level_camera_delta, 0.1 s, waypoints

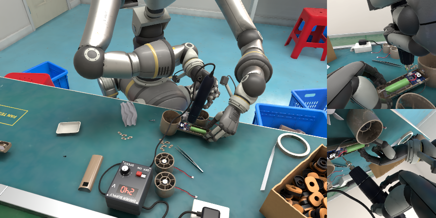R 106 421 526, -33 -4 -94, 88 35 -33, 12, tips 14 23 105, 19 62 105, 5 34 53, -13 57 101, -23 55 92. L 146 550 525, -62 78 7, 17 5 98, 27, tips 12 -18 104, 19 -58 105, 6 -57 106, -8 -36 47, -19 -35 43. Camera 1316, 1 65 76, 100 -2 0

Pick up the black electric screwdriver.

R500500500500500499488t496528489i500486497m500500501r501489497l501497500 L499500501500500500485t501484496i500507499m500509497r500500500l500501501
